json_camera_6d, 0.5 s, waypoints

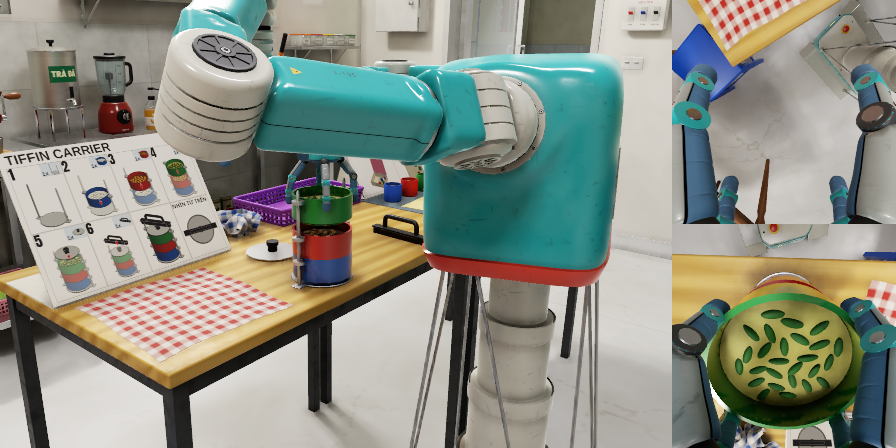R -26 -53 1219, 1 96 28, -99 4 -12, 114, tips 0 -62 124, 64 0 124, 0 65 123, -63 0 123. L -111 -103 845, 0 95 30, 40 -27 87, 126, tips 0 73 123, 73 0 123, 0 -73 123, -73 0 123. Base. Camera 469, 0 -96 -29
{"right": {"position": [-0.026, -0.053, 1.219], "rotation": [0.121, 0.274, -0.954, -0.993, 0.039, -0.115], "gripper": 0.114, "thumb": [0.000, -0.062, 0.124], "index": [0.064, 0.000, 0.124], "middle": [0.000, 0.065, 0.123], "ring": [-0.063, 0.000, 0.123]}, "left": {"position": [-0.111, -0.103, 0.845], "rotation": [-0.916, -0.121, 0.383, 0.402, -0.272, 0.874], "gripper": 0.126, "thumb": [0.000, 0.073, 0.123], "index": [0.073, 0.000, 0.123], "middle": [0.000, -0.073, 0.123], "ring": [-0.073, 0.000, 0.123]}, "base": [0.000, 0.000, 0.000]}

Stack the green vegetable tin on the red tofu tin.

{"right": {"position": [-0.026, -0.030, 1.226], "rotation": [0.121, 0.285, -0.951, -0.993, 0.033, -0.117], "gripper": 0.099, "thumb": [0.000, -0.018, 0.119], "index": [-0.008, 0.005, 0.103], "middle": [0.002, -0.008, 0.104], "ring": [0.005, 0.004, 0.103]}, "left": {"position": [-0.111, -0.104, 0.846], "rotation": [-0.914, -0.120, 0.388, 0.406, -0.262, 0.875], "gripper": 0.126, "thumb": [0.000, 0.073, 0.123], "index": [0.073, 0.000, 0.123], "middle": [0.000, -0.073, 0.123], "ring": [-0.073, 0.000, 0.123]}, "base": [0.000, 0.000, 0.000]}
